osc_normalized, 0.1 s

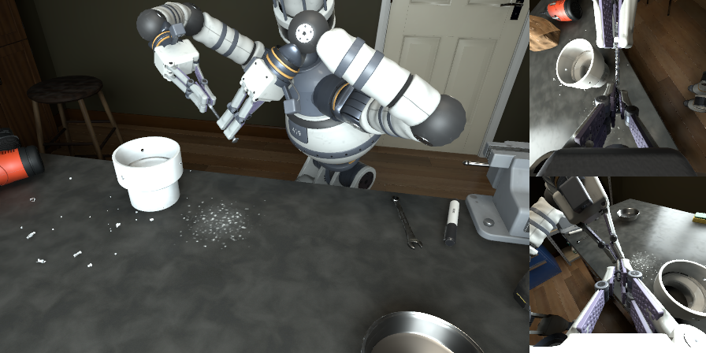R 433 124 175, -11 86 -49, 99 8 -8, 8. L 419 205 141, 47 -40 -79, -88 -32 -36, 5. Camera 738 812 460, -46 -70 -54, -84 55 0

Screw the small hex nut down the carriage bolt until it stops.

[0.001, 0.001, 0.002, -0.034, 0.308, -0.184, 0.67, 0.000, 0.000, 0.000, 0.000, 0.000, 0.000, 1.00]
